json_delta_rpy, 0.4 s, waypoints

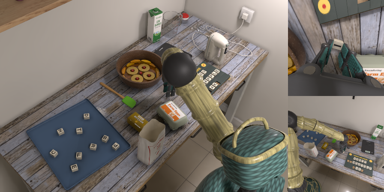R 565 -532 57, 0 0 -100, -76 65 0, 27. Base. Camera 147 506 1217, 33 -59 -74, -85 -52 4

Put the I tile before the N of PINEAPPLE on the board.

{"arm": {"position": {"x": -49.9, "y": -47.8, "z": 29.0}, "rotation": {"roll": 0.0, "pitch": -0.2, "yaw": 11.9}, "grip": 0.00}}
